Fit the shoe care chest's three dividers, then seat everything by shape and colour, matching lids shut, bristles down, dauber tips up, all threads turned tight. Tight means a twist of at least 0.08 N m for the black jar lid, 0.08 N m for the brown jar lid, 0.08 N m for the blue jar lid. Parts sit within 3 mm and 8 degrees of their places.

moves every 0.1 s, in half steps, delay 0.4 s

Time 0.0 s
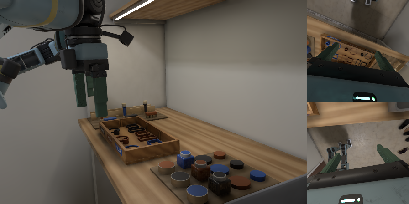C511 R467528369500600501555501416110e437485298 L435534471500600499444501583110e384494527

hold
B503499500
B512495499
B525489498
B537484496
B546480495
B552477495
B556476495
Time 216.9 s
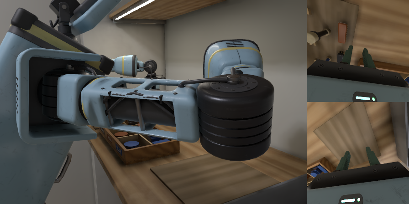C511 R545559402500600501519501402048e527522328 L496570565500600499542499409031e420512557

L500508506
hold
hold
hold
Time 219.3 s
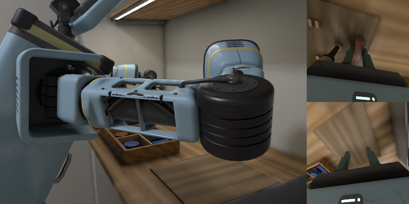C511 R545559401500600501519501402048e527522328 L495583578500600500543500410026e421519556

L500470489
L498456473
L498450451
L498458428
L495470412
L495482405e492480501
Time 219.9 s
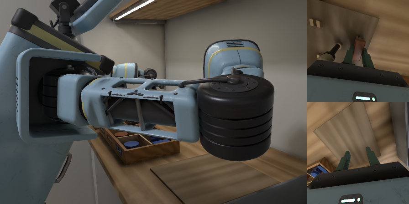C511 R545559402500600501519501402048e527522328 L495580577500600500543500410026e421518557

L496484403
L497486400
L496488401
L496486401
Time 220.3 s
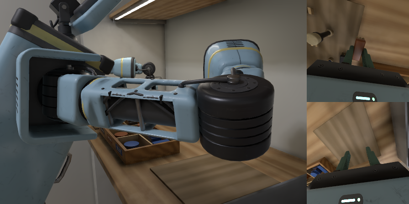C511 R545559401500600501519501402048e527522328 L494571563500600500543500410026e417513558

L496488401
Re501500502 L496490403e527484487
L497490400e532482483
Re501500502 L496490401e537486479
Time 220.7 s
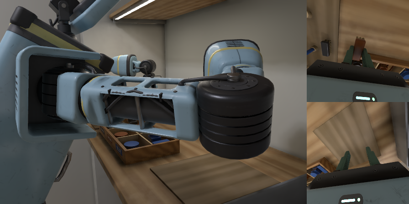C511 R545559401500600500519500402048e526521328 L494568541500600500543500410026e418510557

L496490401e539488478
L496490403e542488475
L497494405e548488468
L497508415e544494470
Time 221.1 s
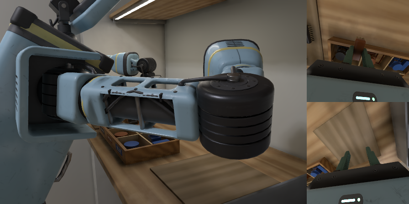C511 R545559402500600500519500402048e527521328 L493566522500600500543500410026e424507554

L498522430
L498526456
L500522478
L499516492
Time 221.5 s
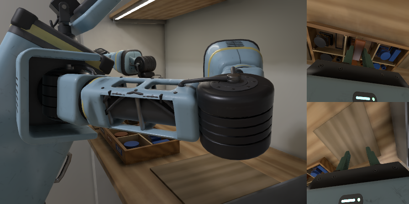C511 R545559401500600500519500402048e527522328 L492564498500600500543500410026e434504548

L499508496
hold
hold
hold
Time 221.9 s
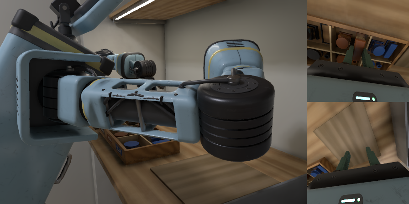C511 R545559401500600501519501402048e527522328 L492569487500600500543500410026e440506544

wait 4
L500514500
L500530500
L499544498
L499546498499502498500
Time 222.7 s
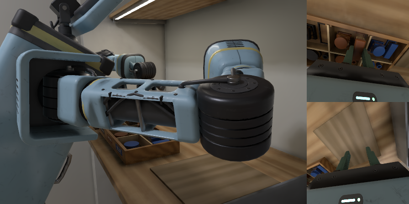C511 R545559401500600501519501402048e527522328 L492570486500600500543500410026e441506544

L499536498
L500522500
L500512500
L500508500
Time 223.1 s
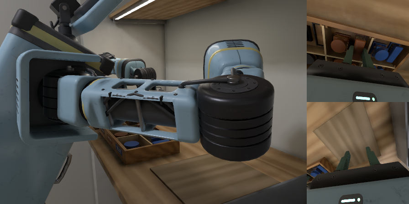C511 R545559402500600501519501402048e527522328 L492577486500600500543500410026e441509544

L500504500
hold
hold
L500500500500500500510
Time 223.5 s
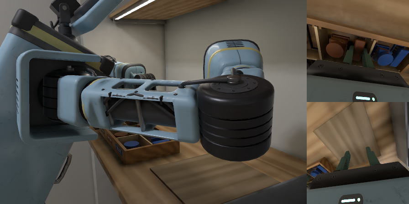C511 R545559401500600501519501402048e527522328 L492582486500600500542500409026e442513544

L500500500500500500505
hold
hold
hold
hold
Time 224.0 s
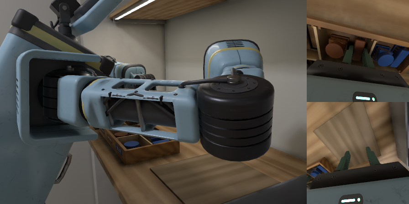C511 R545559401500600501519501402048e527522328 L492582486500600500542500409035e442513544

L500484500
L500466500
L501440502
L498422507e487454501
L494422524
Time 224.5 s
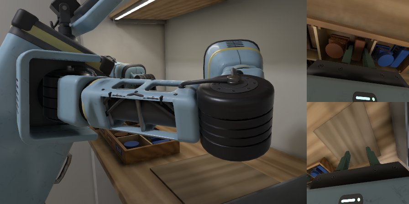C511 R545559401500600501519501402048e527522328 L491582486500600500542500409031e442513544

L487438544
L479466568
L475490585
L474506594
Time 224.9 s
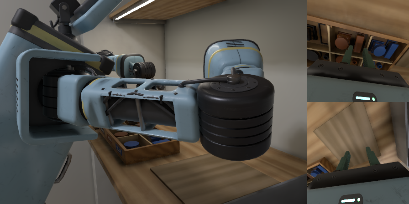C511 R545559401500600501519501402048e527522328 L491567488501600500542500409031e440507544

L471514597
L471516597e430510530
L471516597
L471512597
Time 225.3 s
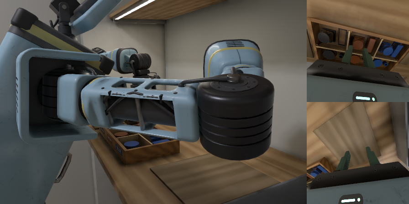C511 R545559401500600501519501402048e527522328 L487561503501600499542499409031e429504551

L471512597
L471516597
L471516597
L471516597e451506506
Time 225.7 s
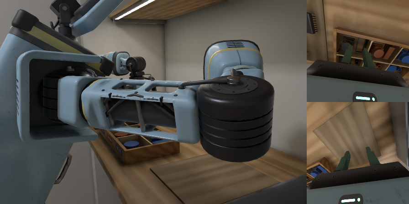C511 R545559401500600501519501402048e527522328 L480565525501600499542499409031e413507558

L473516595
L476524587
L479534573
L487530548
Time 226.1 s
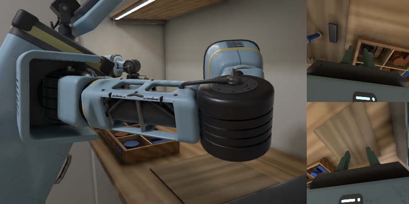C511 R545559402500600501519501402048e527522328 L474568546501600499542499409031e399511562

L492522524
L496514512
L498508507
L501504502
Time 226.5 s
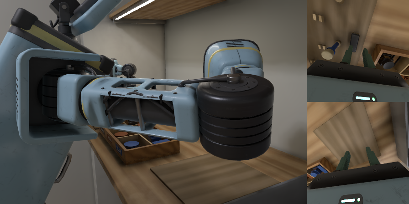C511 R545559401500600501519501402048e527522328 L469573563501600499542499409031e392514563

hold
hold
hold
hold
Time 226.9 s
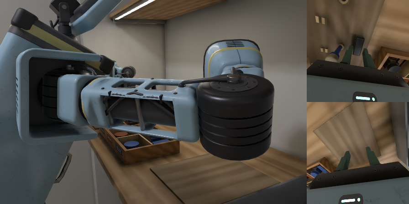C511 R545559401500600501519501402048e527522328 L468576566501600500542499409031e391515563

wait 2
L499512498500498500508
L499524498500496500500
L499528498500496500500
L500526500
L500518500
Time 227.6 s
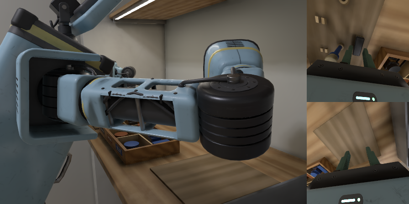C511 R545559401500600501519501402048e527522328 L468577566501600500542500409031e391515563

L500510500
hold
hold
L500500500
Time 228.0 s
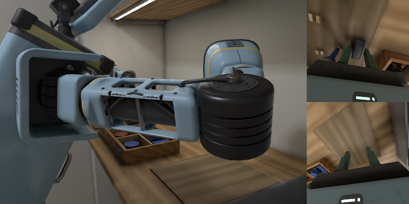C511 R545559402500600501519501402048e527522328 L468582566501600500544500410039e391517563

hold
L500500500500500500477
hold
hold
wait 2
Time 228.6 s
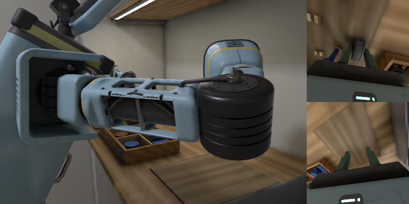C511 R545559401500600501519501402048e527522328 L468583566501600500544500410039e391518563

hold
L501486497
L503468490
L506450472
L509442451e508474499
L515446428e519474499
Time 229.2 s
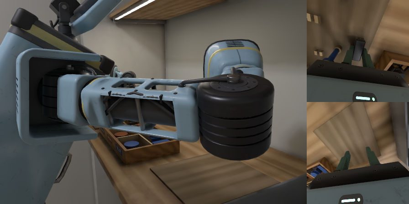C511 R545559401500600501519501402048e527522328 L468583566501600500544500410026e391518563

L519458411e526478496
L520468402500502500500e539484495
L521472400e545484493
L520480398498502501500e552480490
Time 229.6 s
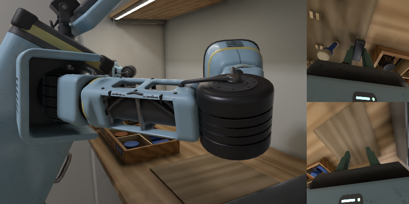C511 R545559402500600500519501402048e527522328 L469575562501600500544500410026e392514563

L519490400
L518504409
L515520423
L511524451
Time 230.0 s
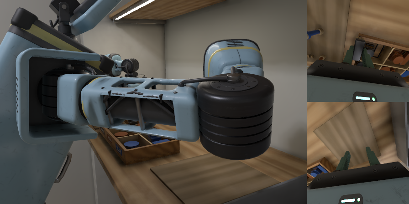C511 R545559402500600500519500402048e527522328 L473566539501600501543500410026e399510562

L504522477
L501514491
L500508496
L501504497
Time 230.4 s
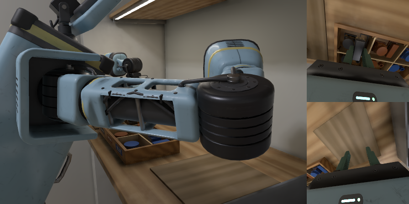C511 R545559401500600500519500402048e527522328 L477566519500600500543500410026e411508559

hold
hold
hold
hold
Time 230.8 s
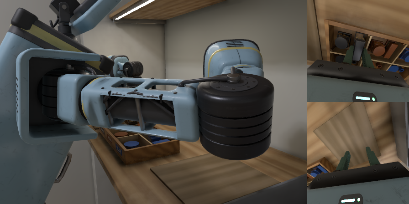C511 R545559402500600501519501402048e527522328 L478570516500600500543500410026e414509559

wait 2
L500514500
L500530500
L500542500
L500546500e503516501
L500536500e501510502
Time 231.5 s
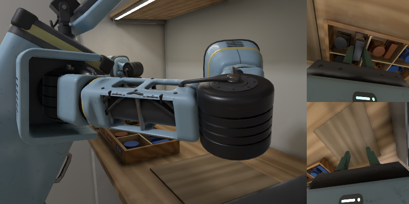C511 R545559401500600501519501402048e527522328 L478570516500600500543500410026e414510558

L500522500e504504499
L500512500500502500500e502504499
L500508500
R500504500498498501500
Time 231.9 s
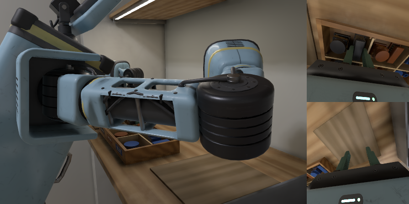C511 R545559402500600501519501402048e527522328 L478578516500600500543500410026e414513559

R500500500
R500500500500500500500
hold
L500500500500500500510
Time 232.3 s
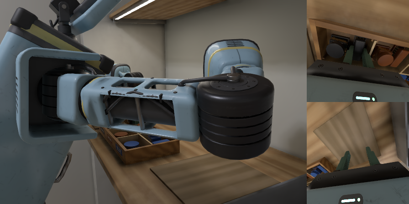C511 R545559401500600500519500402048e527522328 L478582516500600500542500409026e415514559

L500500500500500500505
hold
hold
hold
hold
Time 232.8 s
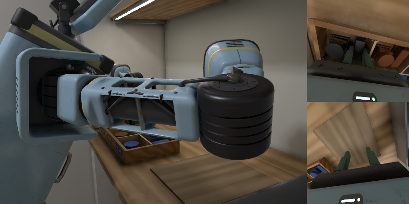C511 R545559401500600500519500402048e527522329 L478582516500600500542500409026e415514559

L500484500
L500464500
L501436502
L498416507
L494414524
L487426544
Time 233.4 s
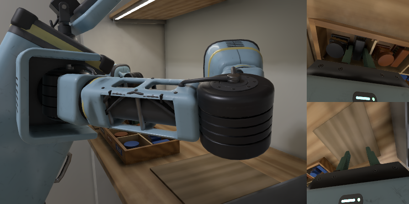C511 R545559402500600500519500402048e527522329 L478581516500600500542500409031e415514559

L477452567e444486511
L470476587e436498512
L466490599e433508511
L465496604e435512508
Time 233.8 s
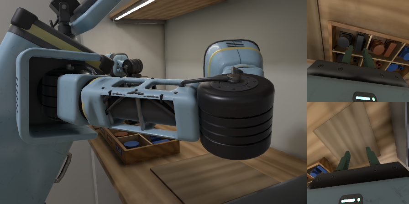C511 R545559401500600500519500402048e527522329 L478567517501600500542499409031e411507559

L465500604e442514506
R500498500 L467498603e448512503
L467498603e460508501
L467500601
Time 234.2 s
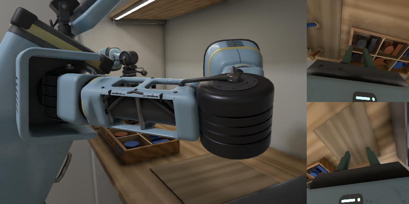C511 R545559402500600500519500402048e527522328 L471557536501600499542499409031e398506561

L468510594
L473520579
L483522554
L490520530
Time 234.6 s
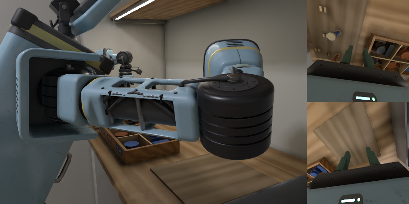C511 R545559402500600500519500402048e527522329 L464557559501600499542499409031e387509562

L496514512
L498506505
hold
hold
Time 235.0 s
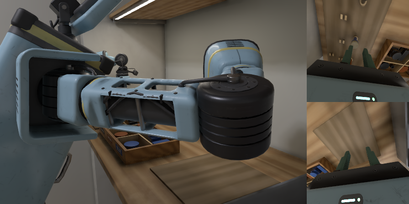C511 R545559402500600500519500402048e527522329 L458560576501600499542499409031e382512562

hold
hold
hold
hold
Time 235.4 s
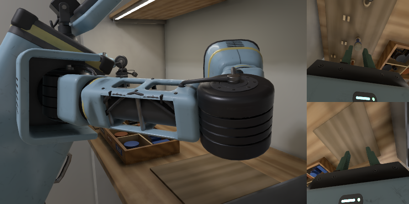C511 R545559401500600500519500402048e527522329 L457562578501600499542499409031e381512562

hold
L500516500500500500509
L500530500
L500538500
L500538500
L500528500
L500514500
hold
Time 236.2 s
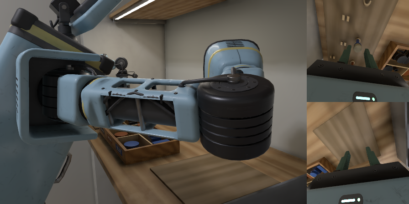C511 R545559401500600500519500402048e527522329 L457565578501600499542499409040e381513562

hold
hold
L500500500500500500480
hold
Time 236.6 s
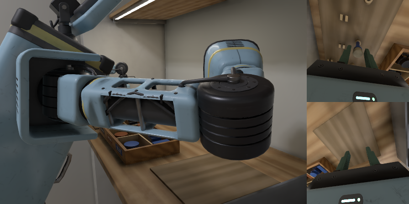C511 R545559402500600500519500402048e527522329 L457571578501600500542499409040e381515562

hold
hold
hold
L500500500500500500494
hold
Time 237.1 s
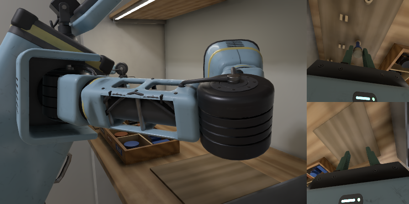C511 R545559401500600500519500402048e527522329 L457571578501600500542499409026e381515562

hold
L500484500
L501466497
Re501500502 L503444490e502478499
L504430477e501472497
L510436453
L515454430
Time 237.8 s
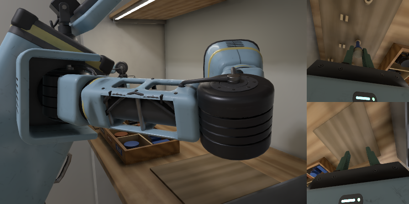C511 R545559402500600500519500402048e527522329 L457569578501600500542499409025e381515562

L519472411
L520486402
L520492398
L520492398e532480498
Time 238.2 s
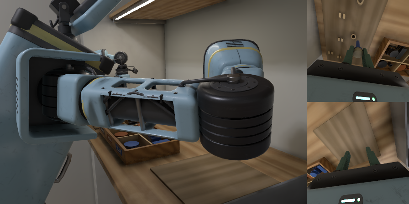C511 R545559402500600500519500402048e527522329 L459556570501600500542499409025e382510562

L520492398
L520492398
L520496398
L520496398
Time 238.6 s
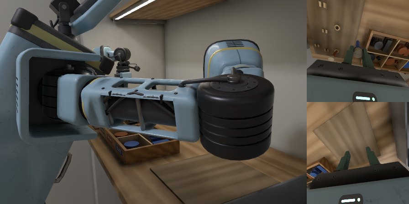C511 R545559402500600500519500402048e527522329 L463552548501600500542500409025e386508562

L520496398e567476485
L521496400e569470479
L521496400
L521498400
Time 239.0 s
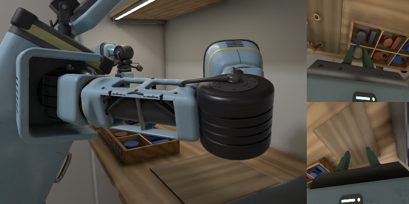C511 R545559401500600500519500402048e527522329 L467551529501600500542500409025e397504561

L520498398
L520496398e582474453
L520496398e580474447
L521496400e579476439
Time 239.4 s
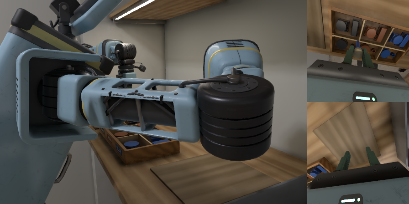C511 R545559401500600500519500402048e527522329 L472550504500600500542500409025e413498556

L521496400
L520496398
L521500400
L520506404
